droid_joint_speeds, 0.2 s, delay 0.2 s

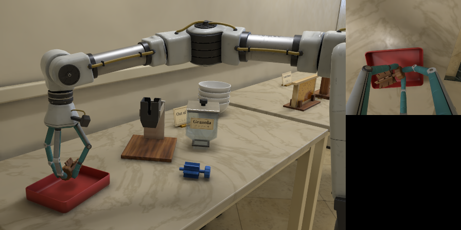R joints 98 -4 -103 58 98 -80 1, 699 109 63, 0 0 -100, 50 87 0, 19, tips 0 -22 199, 2 1 193, -20 12 199. Torso joints 266. Base. Camera -4 729 526, 50 -81 -30, -85 -53 4

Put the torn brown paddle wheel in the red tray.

[-0.04, -0.02, -0.03, -0.06, -0.01, 0.04, -0.03, 0.98, 0.000, 0.000, 0.000, 0.000, 0.000, 0.000, 0.000, 0.000, 0.000, -0.002, 0.000, 0.000, 0.00]
